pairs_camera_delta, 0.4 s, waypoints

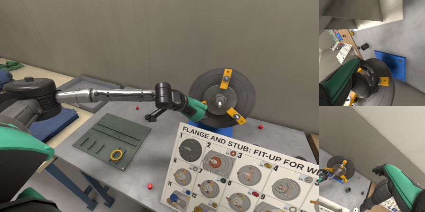R 335 -197 181, 1 76 65, 43 -59 68, 96, tips 15 -12 123, 21 106 124, 4 106 125, -13 107 122, -28 104 102. L 152 10 573, 40 -23 89, -69 -71 13, 32, tips 16 -22 124, 24 -69 126, 6 -70 125, -10 -43 56, -22 -42 51. Base. Head 26 39. Camera 565, -1 -76 -65

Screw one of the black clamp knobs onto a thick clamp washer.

R: position x=+0 y=+0 z=+0 | L: position x=+5 y=-3 z=+12 rotation rx=+2.4 ry=-1.5 rz=+5.2 grip=-15 thumb thumb_x=+1 thumb_y=-19 thumb_z=-5 index index_x=-1 index_y=+11 index_z=-3 middle middle_x=+0 middle_y=+10 middle_z=-3 ring ring_x=+0 ring_y=+0 ring_z=+0 little little_x=+0 little_y=+0 little_z=+0
